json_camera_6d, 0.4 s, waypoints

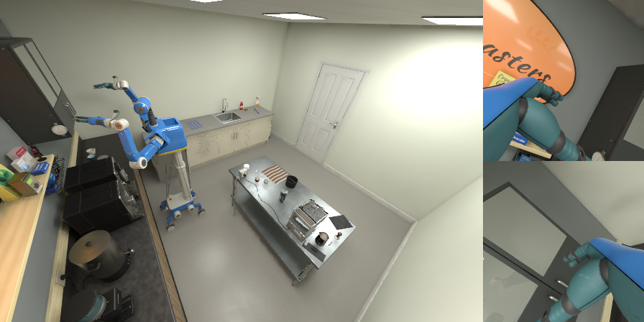R -1367 -699 1524, -58 50 -64, -81 -31 50, 96, tips 15 -12 123, 21 106 124, 4 106 125. L -1048 -293 1108, -86 -26 45, 50 -21 84, 96, tips 15 12 123, 21 -106 124, 4 -106 125. Base. Camera 2400, 6 -77 -63
{"right": {"position": [-1.367, -0.699, 1.524], "rotation": [-0.055, -0.808, -0.586, -0.812, -0.305, 0.498], "gripper": 0.096, "thumb": [0.015, -0.012, 0.123], "index": [0.021, 0.106, 0.124], "middle": [0.004, 0.106, 0.125]}, "left": {"position": [-1.048, -0.293, 1.108], "rotation": [0.119, -0.943, -0.312, 0.504, -0.213, 0.837], "gripper": 0.096, "thumb": [0.015, 0.012, 0.123], "index": [0.021, -0.106, 0.124], "middle": [0.004, -0.106, 0.125]}, "base": [0.000, 0.000, 0.000]}

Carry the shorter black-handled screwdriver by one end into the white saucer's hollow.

{"right": {"position": [-1.373, -0.694, 1.520], "rotation": [-0.058, -0.806, -0.589, -0.811, -0.306, 0.498], "gripper": 0.096, "thumb": [0.015, -0.012, 0.123], "index": [0.021, 0.106, 0.124], "middle": [0.004, 0.106, 0.125]}, "left": {"position": [-1.055, -0.287, 1.104], "rotation": [0.117, -0.942, -0.316, 0.505, -0.217, 0.835], "gripper": 0.096, "thumb": [0.015, 0.012, 0.123], "index": [0.021, -0.106, 0.124], "middle": [0.004, -0.106, 0.125]}, "base": [0.072, 0.027, 0.033]}
